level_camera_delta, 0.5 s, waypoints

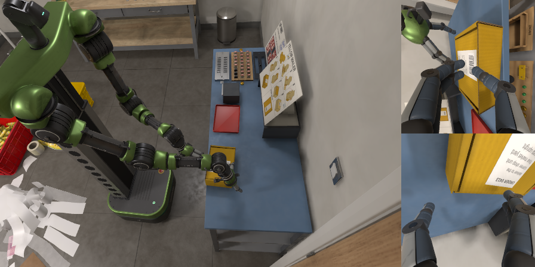R 76 1266 541, 30 88 37, -26 -30 92, 126, tips 0 -73 145, 12 71 147, -12 72 146. L -91 1244 630, 79 47 -39, -42 88 21, 12, tips 0 15 145, 12 -14 147, -12 -14 147. Base. Camera 2155, -7 83 55, 100 9 0

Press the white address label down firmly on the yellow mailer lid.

R500500500500500500499t500500500i500500500m500499500 L481558496502513503499t500500500i500500500m500500500 B500500500
